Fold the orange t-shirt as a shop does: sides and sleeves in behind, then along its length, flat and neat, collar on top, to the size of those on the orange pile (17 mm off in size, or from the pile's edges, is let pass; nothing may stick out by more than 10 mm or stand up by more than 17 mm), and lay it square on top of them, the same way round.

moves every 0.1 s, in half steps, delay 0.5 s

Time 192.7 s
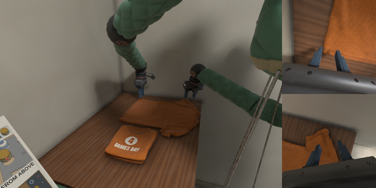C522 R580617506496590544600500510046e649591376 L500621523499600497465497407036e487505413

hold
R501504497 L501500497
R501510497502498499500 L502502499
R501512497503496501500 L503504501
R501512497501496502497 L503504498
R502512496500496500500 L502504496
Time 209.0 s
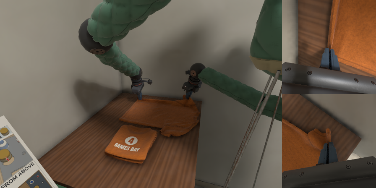C522 R575615500491592539588489546002e663591386 L497623519511595530467532412003e466510394

R494494480505482487500 L497496488512500497500
R494494480507480485500 L497494488512500497500
R494494477507480485500 L498494489511500495500
R495494479505480487500 L497496488511500495500
R494494477505480487500 L498496487509500496500
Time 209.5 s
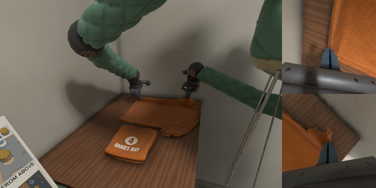C522 R574613496494592539581481556002e666590388 L497622517517589542469545416003e460511386

R494494477507482485500 L499496488511500498500
R495494479507482485500 L498494489511500498500
R494494480505480487500 L497496488509500496500
R494494480505480487500 L498496489511500495500
R495494479507482485500 L498496489512500497500
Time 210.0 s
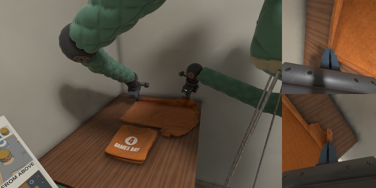C522 R572612491499590543566468568002e672589392 L495622515520583551471555422003e457513379

R495496479507482485500 L498494487511498498500
R494498480507480488500 L498496487506500498500
R493502478506478491500 L499498488503500498500
R493504478504478492500 L500498490
R495504479504480492500 L499498488
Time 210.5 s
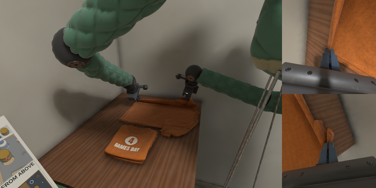C522 R570611486502587549548456576002e677588397 L494622512523578559473563427003e454516373

R495502479504480492500 L499498488
R494502477506478491500 L499498488
R493502478506478491500 L499498488
R493502478504480492500 L499498488
R494502480504480492500 L499498488503500501500
